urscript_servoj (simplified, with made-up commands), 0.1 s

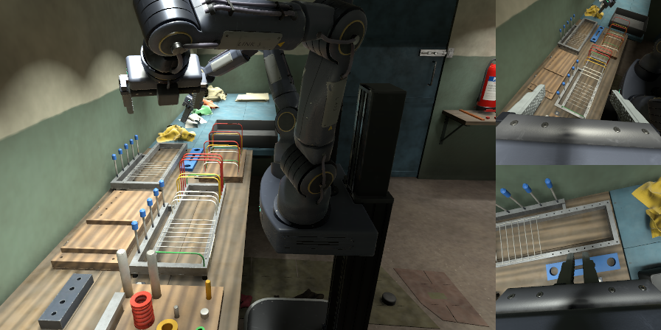R joints 32 21 3 88 -8 36 -23, 529 -479 1052, 47 -4 -88, -11 -99 -1, 13. L joints 26 -1 -10 76 33 104 -99, 363 348 1308, 28 -71 -64, -93 -37 0, 110. Torso joints 569. Base. Camera 180 951 1445, 4 -92 -39, -100 -4 0
right: servoj([0.5580, 0.3690, 0.0506, 1.5340, -0.1369, 0.6224, -0.4064])
right: rq_move(225)
left: servoj([0.4513, -0.0198, -0.1720, 1.3328, 0.5750, 1.8223, -1.7233])
left: rq_move(0)
set_torso([0.569])
set_base([0.000, 0.000, 0.0000])

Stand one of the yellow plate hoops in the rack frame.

right: servoj([0.6530, 0.2757, 0.0657, 1.6101, -0.0863, 0.6970, -0.5330])
set_base([0.000, 0.000, -0.0001])
